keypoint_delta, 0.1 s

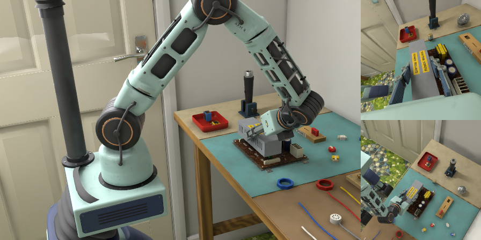R 205 579 1187, -27 59 76, 95 1 32, 55. Base. Camera 652, -3 40 92, 100 6 0

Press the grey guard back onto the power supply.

R500511500510502504491501497
